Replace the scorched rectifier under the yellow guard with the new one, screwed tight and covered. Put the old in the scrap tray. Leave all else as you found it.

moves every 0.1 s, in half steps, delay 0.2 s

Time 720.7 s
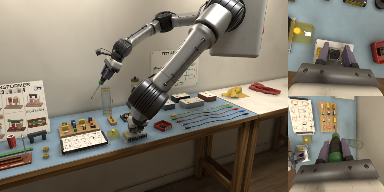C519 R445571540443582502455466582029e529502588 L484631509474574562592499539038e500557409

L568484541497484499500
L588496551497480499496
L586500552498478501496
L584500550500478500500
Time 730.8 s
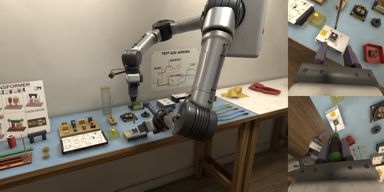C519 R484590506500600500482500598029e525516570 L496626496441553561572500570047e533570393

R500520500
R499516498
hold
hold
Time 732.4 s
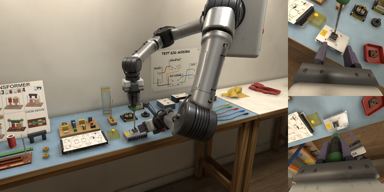C519 R484595506501600501600499507029e528524570 L496626497441553561572500570047e533570393

R501504502498612501500e507518502
R500504500500612500500
R501504497501612502500
R501504497501612502500
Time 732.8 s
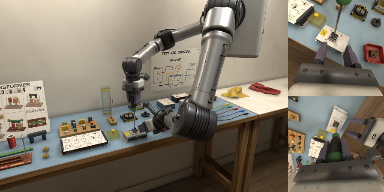C519 R485595506500600500573500432029e529528571 L496626496441553561572500570047e533570394

R497504499500612500500e508520499
R498504501498612501500
R503504501499612503500
R499504498501612502500e512524498
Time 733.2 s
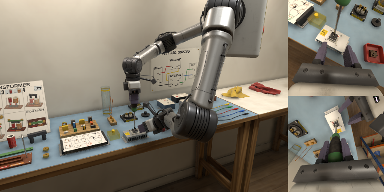C519 R485596505501600500499500400029e531533570 L496626496441553561572500570047e533570393

R497504499500612500500
R497504499500612500500
R501504502499612503500e512526498
R501504502499612503500
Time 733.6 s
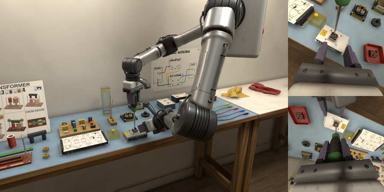C519 R484596505501600501426501433029e533538569 L496626496441553561572500570047e533570393

R497504503498604501500
R498504501500566500500
R498504501500524500500
hold
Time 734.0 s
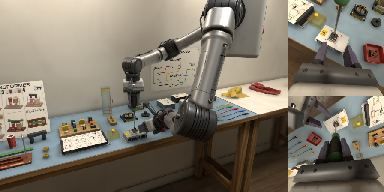C519 R484596505500600500400500503029e536543568 L496626496441553561572500570047e533570393

hold
R500496500
R502488499501494502500
R502488499501456502500e490478509
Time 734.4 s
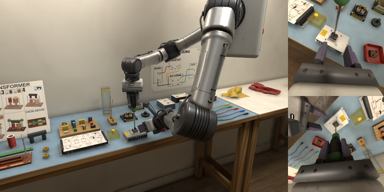C519 R484595505501600500400501508029e536543568 L496626496441553561572500570047e533570393

R501494502500416500500e487470511
R499498503499398498500
R500500500499394498500
R502500499500394500500e487474506
